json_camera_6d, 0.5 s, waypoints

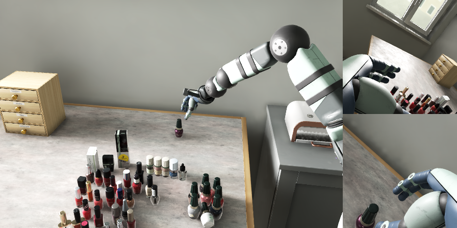R 53 -5 1174, -40 79 47, -9 -55 83, 44, tips 13 11 105, 20 68 105, 6 68 106, -8 34 55. L -75 208 528, -5 -34 94, 100 -7 3, 81, tips 13 10 103, 18 -89 104, 3 -89 105, -11 -90 102. Camera 665, 0 -88 -48
{"right": {"position": [0.053, -0.005, 1.174], "rotation": [-0.913, -0.287, -0.290, -0.093, -0.547, 0.832], "gripper": 0.044, "thumb": [0.013, 0.011, 0.105], "index": [0.020, 0.068, 0.105], "middle": [0.006, 0.068, 0.106], "ring": [-0.008, 0.034, 0.055]}, "left": {"position": [-0.075, 0.208, 0.528], "rotation": [-0.052, -0.937, -0.345, 0.997, -0.067, 0.030], "gripper": 0.081, "thumb": [0.013, 0.010, 0.103], "index": [0.018, -0.089, 0.104], "middle": [0.003, -0.089, 0.105], "ring": [-0.011, -0.090, 0.102]}}

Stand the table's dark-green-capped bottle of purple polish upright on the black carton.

{"right": {"position": [0.032, 0.032, 1.194], "rotation": [-0.916, -0.275, -0.292, -0.102, -0.545, 0.832], "gripper": 0.044, "thumb": [0.013, 0.011, 0.105], "index": [0.020, 0.067, 0.105], "middle": [0.006, 0.067, 0.106], "ring": [-0.008, 0.034, 0.055]}, "left": {"position": [-0.075, 0.208, 0.528], "rotation": [-0.051, -0.937, -0.345, 0.997, -0.066, 0.031], "gripper": 0.081, "thumb": [0.013, 0.010, 0.103], "index": [0.018, -0.089, 0.104], "middle": [0.003, -0.089, 0.105], "ring": [-0.011, -0.090, 0.102]}}
